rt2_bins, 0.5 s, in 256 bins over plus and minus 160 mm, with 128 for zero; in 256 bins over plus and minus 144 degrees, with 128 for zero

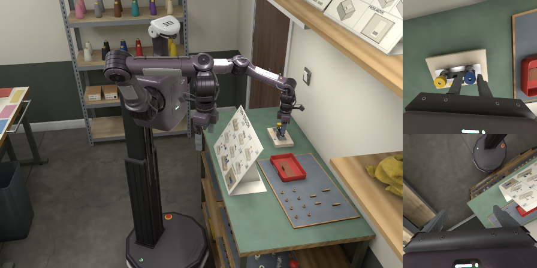R 396 -347 496, 0 0 -100, 0 100 0, 110. L 568 460 89, 0 0 -100, 25 -97 0, 33. Base. Camera 792 -1378 1238, -31 78 -55, 93 36 -1

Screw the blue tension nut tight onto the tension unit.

0 128 128 128 128 128 128 0 128 128 128 128 128 184 177 128 128 128
